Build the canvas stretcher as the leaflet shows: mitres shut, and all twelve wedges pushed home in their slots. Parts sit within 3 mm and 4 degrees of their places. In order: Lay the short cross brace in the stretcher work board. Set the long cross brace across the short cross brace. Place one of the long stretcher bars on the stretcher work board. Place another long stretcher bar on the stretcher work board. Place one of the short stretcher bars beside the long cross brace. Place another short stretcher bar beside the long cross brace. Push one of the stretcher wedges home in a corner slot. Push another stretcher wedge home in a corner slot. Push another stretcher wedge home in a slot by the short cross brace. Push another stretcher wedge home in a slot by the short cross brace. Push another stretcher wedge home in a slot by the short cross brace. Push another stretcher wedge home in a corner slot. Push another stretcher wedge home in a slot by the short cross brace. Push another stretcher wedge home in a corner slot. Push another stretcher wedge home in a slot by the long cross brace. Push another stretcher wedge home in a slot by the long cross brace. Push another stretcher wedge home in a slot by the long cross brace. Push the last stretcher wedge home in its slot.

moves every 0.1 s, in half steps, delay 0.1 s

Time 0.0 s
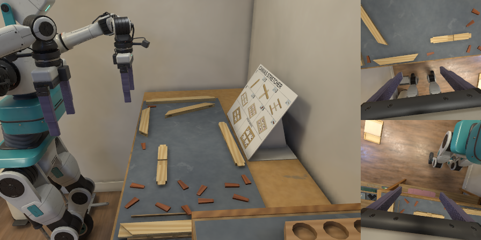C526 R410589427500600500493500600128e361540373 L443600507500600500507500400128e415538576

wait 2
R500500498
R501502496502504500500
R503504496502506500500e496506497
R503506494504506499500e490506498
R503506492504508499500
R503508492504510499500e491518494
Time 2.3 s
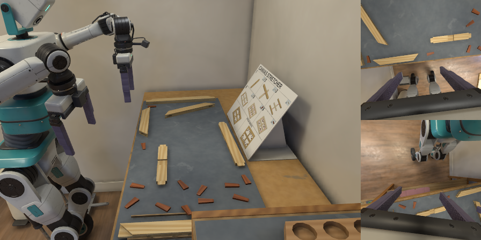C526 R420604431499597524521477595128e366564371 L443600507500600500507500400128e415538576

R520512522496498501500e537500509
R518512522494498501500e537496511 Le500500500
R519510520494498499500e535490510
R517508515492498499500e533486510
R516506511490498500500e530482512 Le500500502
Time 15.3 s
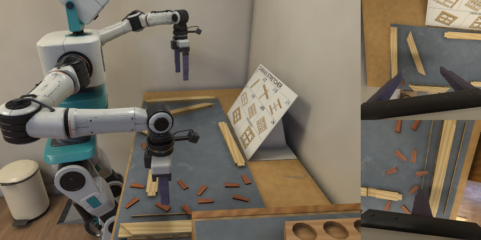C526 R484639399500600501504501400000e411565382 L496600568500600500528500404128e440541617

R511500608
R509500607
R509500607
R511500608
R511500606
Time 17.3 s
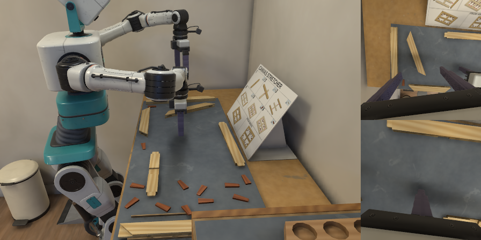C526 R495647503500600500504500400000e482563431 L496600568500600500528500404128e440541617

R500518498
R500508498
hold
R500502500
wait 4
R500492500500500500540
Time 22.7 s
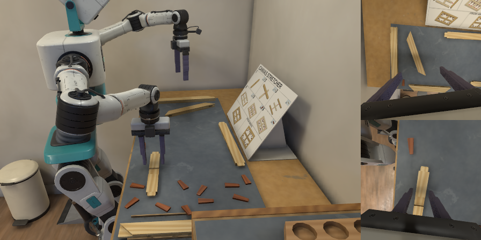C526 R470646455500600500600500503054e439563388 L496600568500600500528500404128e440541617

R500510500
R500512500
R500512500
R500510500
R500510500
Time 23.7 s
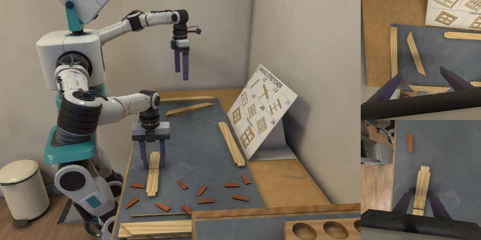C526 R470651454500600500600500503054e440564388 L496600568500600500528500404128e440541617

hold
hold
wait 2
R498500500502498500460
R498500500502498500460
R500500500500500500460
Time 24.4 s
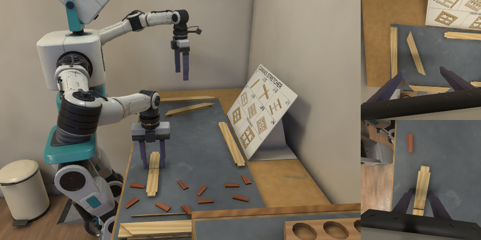C526 R469651454500600500600500503054e439564388 L496600568500600500528500404128e440541617

R500500500500500500460
R500500500500500500490
R500500500498500502490
R500496500500500500490
R500490500500500500500
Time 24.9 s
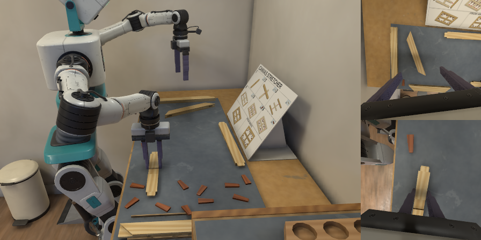C526 R469651454500600500600500504035e440564388 L496600568500600500528500404128e440541617

R500478500
R502464502500502500500
R509458508500508500500
R515460517500516500500
R527470529500526500500
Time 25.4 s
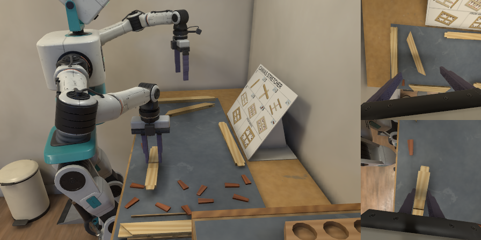C526 R470644455500600501600500501035e439563388 L496600568500600500528500404128e440541617

R539482542500538502500
R547490553498548500500
R550496558498552498500
R552500560500554498500e572494552
R552500560502554500500
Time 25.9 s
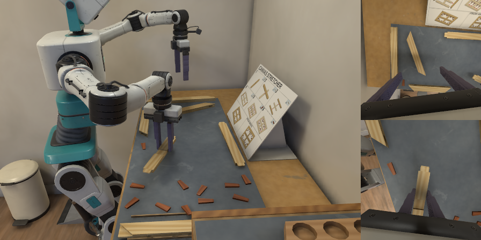C526 R481639467500600499593500463035e456563397 L496600568500600500528500404128e440541617

R554500561502554498500
R554500563500556498500
R554500563500556498500
R552500560500554498500
R552500558500554498500
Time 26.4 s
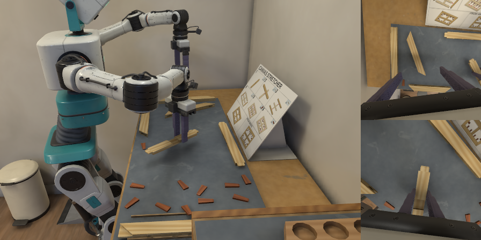C526 R496639485499600500561500421035e473562414 L496600568500600500528500404128e440541617

R554498561500554498500
R550504558500552500500e533498565
R542512548500544500500
R532520536500534498500
R522532524500522498500
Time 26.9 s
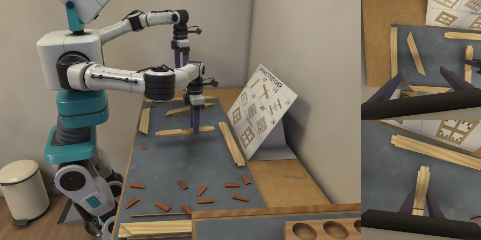C526 R510640500499600500515500401035e482563432 L496600568500600500528500404128e440541617

R512540512500512498500
R505540505
R500534502
R500522500
R500512498
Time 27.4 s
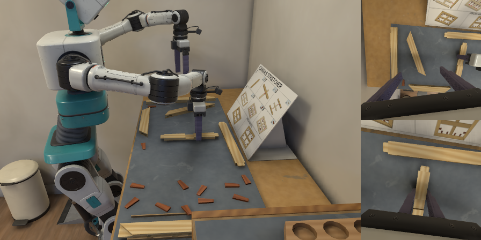C526 R513650504500600500504500400035e484568436 L496600568500600500528500404128e440541617

R500506498
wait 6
R500500500500500500500
hold
hold
hold
R500500500500500500519
hold
hold
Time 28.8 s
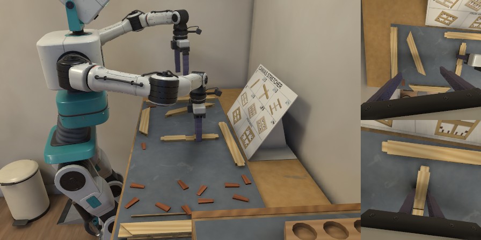C526 R513651504501600500504500400035e484568436 L496600568500600500528500404128e440541617

hold
hold
hold
R500498500
R500494498500500502500
R498486498
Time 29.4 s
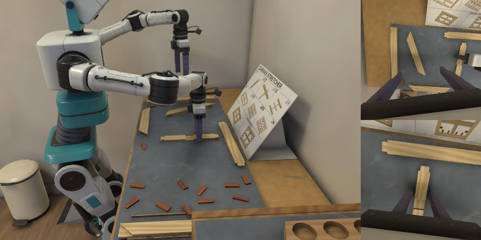C526 R513651504501600500504500400054e484568436 L496600568500600500528500404128e440541617

R500474498
R505464497500494500500
R513462494500482500500
R523468488500468500500
R534478482500454500500
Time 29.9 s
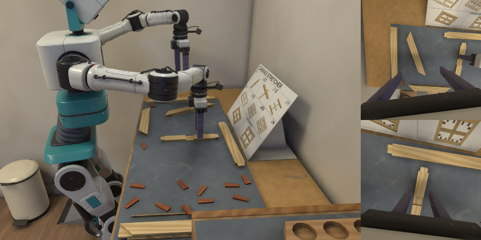C526 R514643503500600500511500401054e484565435 L496600568500600500528500404128e440541617

R541488477500444500500
R548496472500436500500
R552500471500430500500
R552502471500428500500
R552500471500428500500
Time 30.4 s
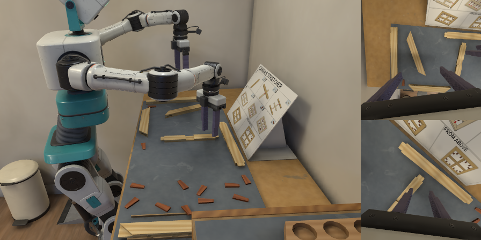C526 R526640496500600500562500421054e484564435 L496600568500600500528500404128e440541617

R552500471500426498500
R552500473500428498500
R550502473500432498500
R543506475500440500500
R534508480500452500500
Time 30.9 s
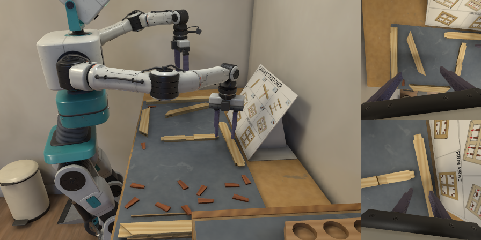C526 R541640488500600500598501478054e485565439 L496600568500600500528500404128e440541617

R525510486500466498500
R514510492500480498500
R507506497498490498500
R504504499
hold
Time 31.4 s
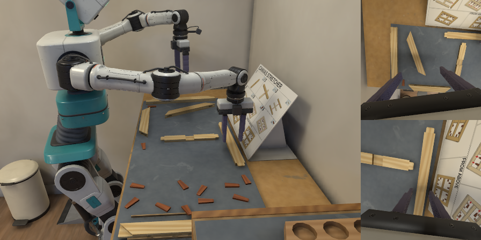C526 R546643485500600500600500507054e486567442 L496600568500600500528500404128e440541617

hold
hold
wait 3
R500506500
R500516500
R498526500
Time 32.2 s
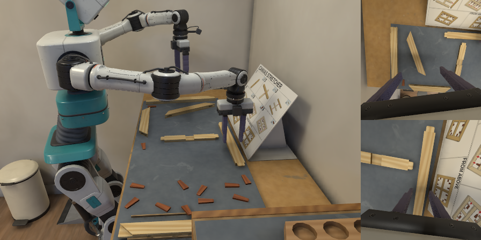C526 R547644485500600500600500507054e486567442 L496600568500600500528500404128e440541617

R498532500502500502500
R500528502
R500520502
hold
hold
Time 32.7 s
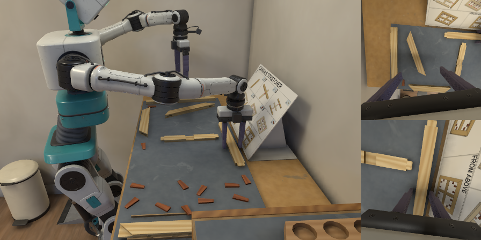C526 R546651485499600501600501507054e486570443 L496600568500600500528500404128e440541617

hold
R500500500500500500460
R500500500500500500460
R500500500500500500460
hold
R500500500500500500460
R500500500500500500490
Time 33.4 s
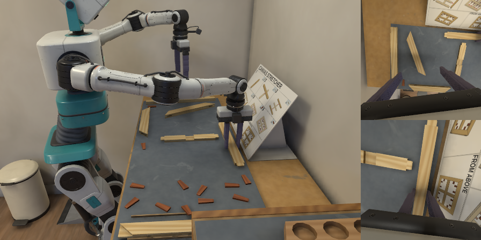C526 R546651485499600501600501507035e485570443 L496600568500600500528500404128e440541617

R500496500500500500490
R500490500500500500490
R500476500
R498464502
R487458504500500498500
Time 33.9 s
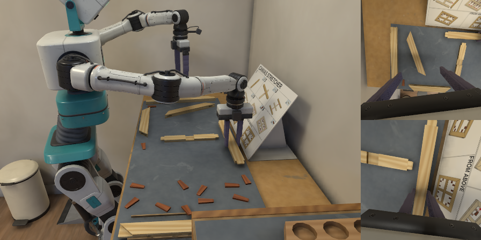C526 R546647485499600501600501507035e485569442 L496600568500600500528500404128e440541617

R472460509501500496500
R451468513501500496500e490474457
R431480520501502494500e485478450
R414490525501502492500e481488450
R405496527501502492500e482494456
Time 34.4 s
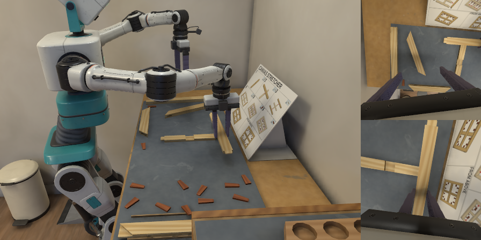C526 R533639489505600501600495506035e483563432 L496600568500600500528500404128e440541617

R412504526501502492500
R427514523501502494500
R446522517501502496500
R465526512
R482524507500500498500
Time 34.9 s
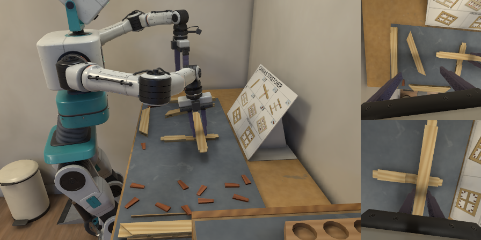C526 R513642495513599501599487504035e479563424 L496600568500600500528500404128e440541617

R495518503
R502512500502500500500
hold
hold
R500500500
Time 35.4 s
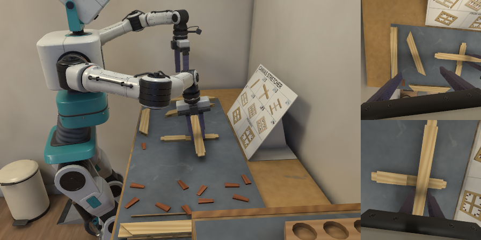C526 R512646495513599502599487504035e479565424 L496600568500600500528500404128e440541617

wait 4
R500502500494500501500
R500504500488500500500
R500504502
R500504500
hold
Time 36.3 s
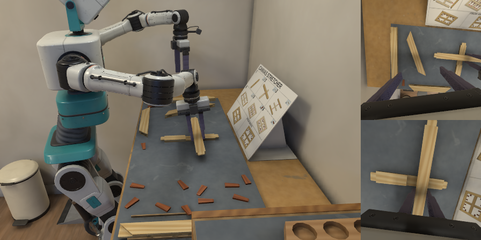C526 R512646496513599496599487505035e481565428 L496600568500600500528500404128e440541617

hold
R498500498
R499500496
R501500496
R500500498
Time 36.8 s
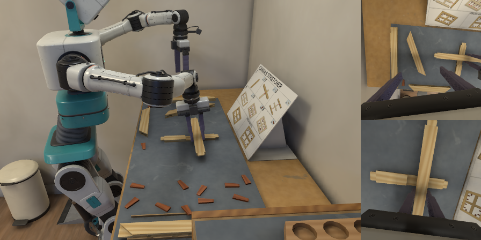C526 R512647495513599496599487505035e481565427 L496600568500600500528500404128e440541617

R500502500
R500504500
R498506500506500501500
R496506501510500502500
R490506500508500499500
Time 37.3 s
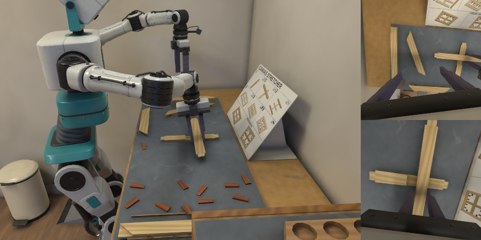C526 R512648495513599498599487505035e480566426 L496600568500600500528500404128e440541617

R484504499
R480502500
R478502498500500502500
R478504498
R478504500
